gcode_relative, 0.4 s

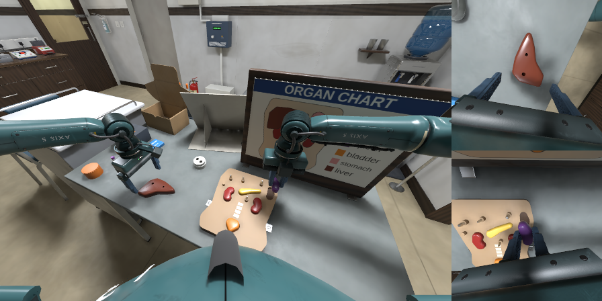R 407 -164 89, -5 1 -100, -17 -99 0, 24. L 444 279 69, 0 0 -100, -92 38 0, 100. Base. Head 0 42. Camera 113 0 494, 74 0 -67, 0 -100 0

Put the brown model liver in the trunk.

T1 G91 G1 X2.3 Y1.3 Z-10.3 A0.0 B0.1 C-8.5 S20.7
